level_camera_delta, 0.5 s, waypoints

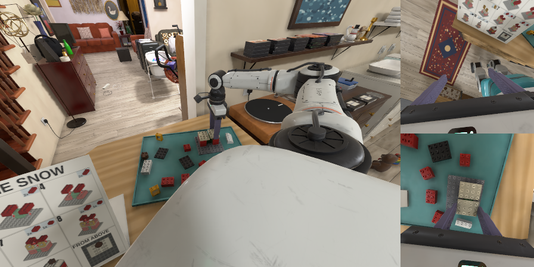R 69 463 560, 0 100 0, -21 0 98, 63. L -301 151 -210, 0 100 0, 50 0 87, 128. Base. Head -60 40. Camera 534, 0 65 76, 100 0 0

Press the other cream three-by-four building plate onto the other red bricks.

R497508500499500500489 L500500500 B500500500 E500500
